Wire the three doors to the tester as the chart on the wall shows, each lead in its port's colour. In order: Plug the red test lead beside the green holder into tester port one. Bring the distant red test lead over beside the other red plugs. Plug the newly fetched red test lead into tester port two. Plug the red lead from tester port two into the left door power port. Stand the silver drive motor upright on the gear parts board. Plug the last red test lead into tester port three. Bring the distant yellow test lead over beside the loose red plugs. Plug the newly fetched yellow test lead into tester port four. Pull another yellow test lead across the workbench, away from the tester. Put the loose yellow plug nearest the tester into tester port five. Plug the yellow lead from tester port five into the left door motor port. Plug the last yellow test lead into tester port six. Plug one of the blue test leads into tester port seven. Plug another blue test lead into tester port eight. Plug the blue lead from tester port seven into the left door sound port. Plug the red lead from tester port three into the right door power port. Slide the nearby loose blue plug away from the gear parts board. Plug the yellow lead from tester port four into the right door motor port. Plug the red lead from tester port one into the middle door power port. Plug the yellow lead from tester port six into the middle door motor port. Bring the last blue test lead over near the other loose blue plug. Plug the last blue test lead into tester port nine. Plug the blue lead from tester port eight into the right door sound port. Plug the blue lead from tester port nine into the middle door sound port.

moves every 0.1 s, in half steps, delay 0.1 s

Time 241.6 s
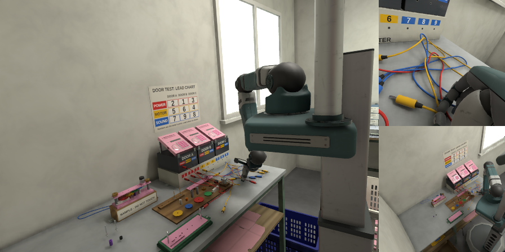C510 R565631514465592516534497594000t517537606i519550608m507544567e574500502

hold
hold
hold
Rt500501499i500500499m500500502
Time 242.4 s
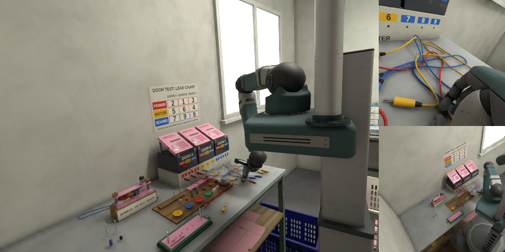C510 R565631514465593516534496594010t517529607i518565607m506544573e574500502

Rm500500502
hold
hold
hold
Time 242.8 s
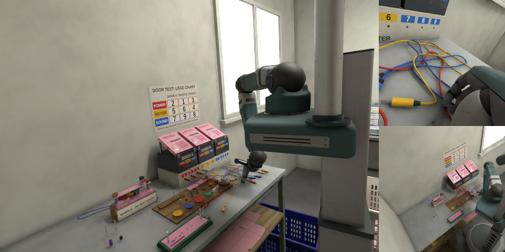C510 R565631514465593516534496594012t517528606i517566607m506544574e574500502

hold
hold
hold
R500486500t499496500i499504500
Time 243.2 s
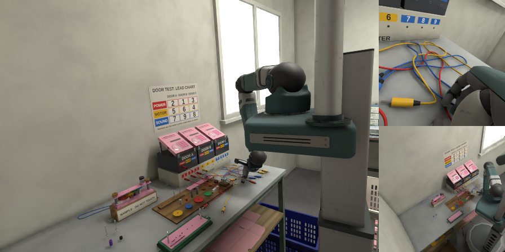C510 R565631514465593516534496594012t517528606i517566607m506544574e574500502

R500470500t498487504i498515505
R500454500t498484512i497522517
R500448500t499481516i499517515
R498444501i500508508
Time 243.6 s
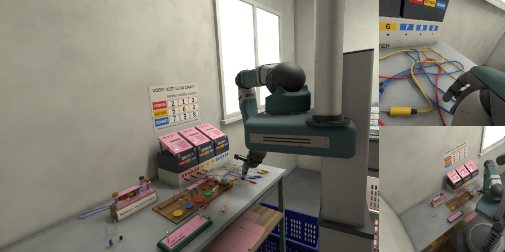C510 R565621514466593516534496594043t515508621i515589624m506544574e574491502

R494448505
R472462522494494502500
R446480542489490502500
R428492557486488502500
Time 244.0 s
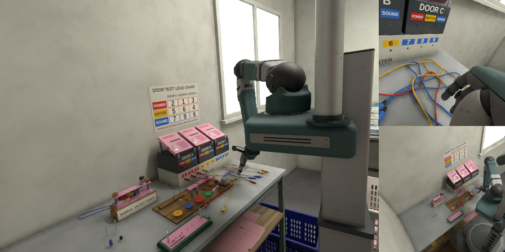C510 R559614518464593511531500595047t515504624i515589624m506544574e570480500

R422498560484488503500
R437498547489492502500
R455498534491494502500
R460500530492496499500
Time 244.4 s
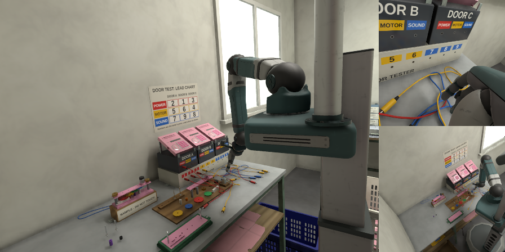C510 R546614528463593501525509597047t515504623i515589624m506544574e562476497

R452502536490494501500
R434508549487494501500
R425514557486494499500
R436516548489494499500
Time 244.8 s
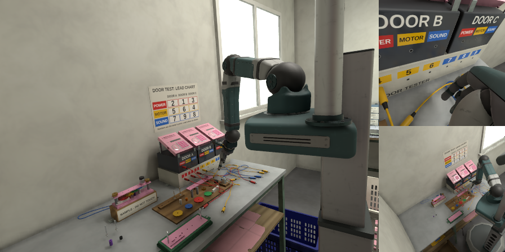C510 R534616537463593491521518596047t515504623i515589624m506544574e556477496

R458514531492498499500
R481508514
R494502505500500500500
hold
